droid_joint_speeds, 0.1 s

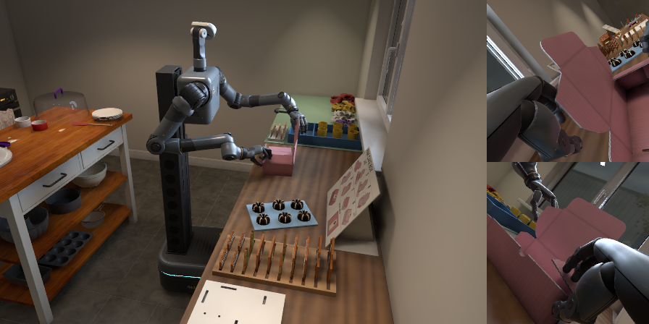R joints -42 12 -19 140 42 -27 -43, 401 -127 74, 55 30 -78, 68 38 63, 44, tips 17 18 124, 27 81 125, 6 76 124, -13 41 65. L joints 18 44 -17 105 93 -53 -46, 581 126 142, 20 -46 -87, -36 79 -50, 31, tips 17 -23 124, 26 -71 125, 6 -71 125, -15 -71 121. Torso joints 735. Base. Camera 449 -1839 891, -8 90 -44, 99 10 2

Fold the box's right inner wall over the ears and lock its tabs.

[0.25, -0.28, -0.21, 0.07, -1.42, -0.90, 1.02, 0.55, 0.000, 0.000, 0.000, 0.000, 0.000, 0.000, 0.000, 0.000, 0.000, 0.000, 0.000, 0.000, -0.07, 0.06, 0.04, 0.15, -0.02, 0.01, 0.09, 0.68, 0.000, 0.000, 0.000, 0.000, 0.000, 0.000, 0.000, 0.000, 0.000, 0.000, 0.000, 0.000, -0.016, 0.000, 0.000, 0.00]
